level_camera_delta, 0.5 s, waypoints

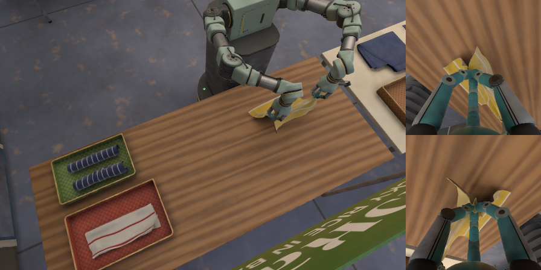R 374 1066 531, 0 100 0, -43 0 90, 4, tips 0 -7 147, 9 7 147, -9 7 147. L 607 1055 646, 0 100 0, 43 0 -90, 0, tips 0 3 147, 3 -7 147, -8 -5 143. Base. Camera 1203, 0 93 37, 100 -1 0

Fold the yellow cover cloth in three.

R499475501500500500510t500520488i478485484m523485483 L501484499500500500514t500481488i479518482m515509490 B500500500
